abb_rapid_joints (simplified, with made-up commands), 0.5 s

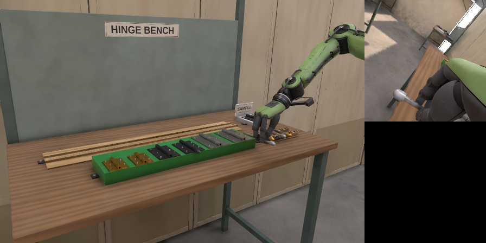R joints -32 110 115 -1 93, 495 -312 87, 23 13 -96, 84 47 27, 3, tips 15 36 124, 24 54 126, 6 55 125, -11 43 56. Torso joints 652. Base. Camera 831 610 431, -6 -95 -29, -100 6 2
MoveAbsJ [-32.3,110.4,115.4,-1.1,93.5], v10, fine, tool0;
g_MoveTo 3.3;
Set_thumb [15.1,36.4,124.4];
Set_index [24.3,54.1,125.7];
Set_middle [5.8,55.3,125.4];
Set_ring [-10.8,42.8,56.1];
Set_torso [651.5];
Set_base [0.0,0.0,0.0];

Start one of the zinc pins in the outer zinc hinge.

MoveAbsJ [-35.9,112.7,114.6,-2.6,95.0], v40, fine, tool0;
g_MoveTo 0.0;
Set_thumb [16.3,46.6,120.9];
Set_index [22.8,49.0,123.9];
Set_middle [5.6,51.4,123.6];
Set_ring [-10.8,42.9,56.1];
